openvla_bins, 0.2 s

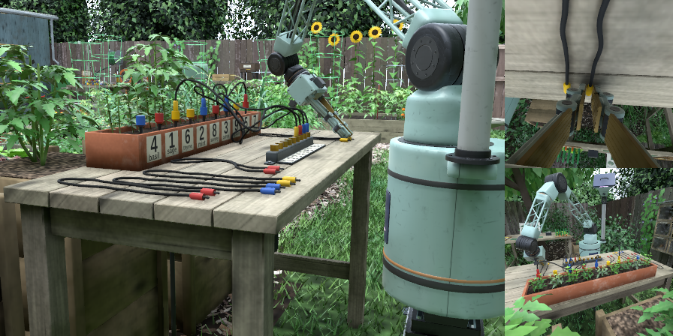R 316 -122 1789, 61 76 -22, 50 -15 85, 11. Camera 228, 1 -98 -18

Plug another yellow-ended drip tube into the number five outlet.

127 122 127 134 134 141 0
